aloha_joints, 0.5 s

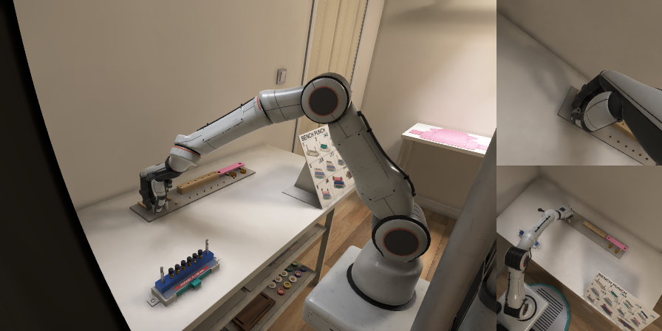R joints -19 32 93 -45 23 46, 762 216 844, 8 0 -100, 100 1 8, 11, tips 22 51 176, 34 82 178, 9 82 178, -14 57 94, -31 56 85. Torso joints 423. Base. Camera -19 693 1406, 57 -71 -41, -76 -65 7
[-0.336, 0.553, 1.618, -0.779, 0.394, 0.802, 0.08, 0.022, 0.051, 0.176, 0.034, 0.082, 0.178, 0.009, 0.082, 0.178, -0.014, 0.057, 0.094, -0.031, 0.056, 0.085, 0.423, 0.000, 0.000, 0.000]

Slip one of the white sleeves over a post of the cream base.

[-0.336, 0.553, 1.618, -0.779, 0.394, 0.803, 0.03, 0.021, 0.054, 0.176, 0.034, 0.074, 0.178, 0.009, 0.079, 0.178, -0.014, 0.058, 0.094, -0.030, 0.056, 0.084, 0.423, 0.000, 0.000, 0.000]
